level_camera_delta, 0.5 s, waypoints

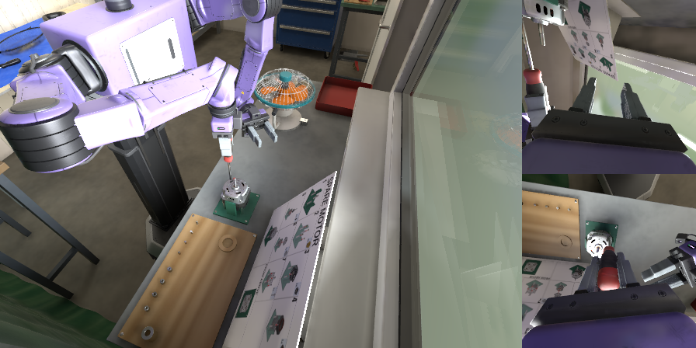R -92 524 548, 0 100 0, 3 0 100, 30. L 23 581 642, 43 6 -90, 90 1 44, 46. Base. Camera 755, 1 76 65, 100 -1 0

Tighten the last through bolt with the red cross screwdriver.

R499500502500351500470 L500500500 B500500500
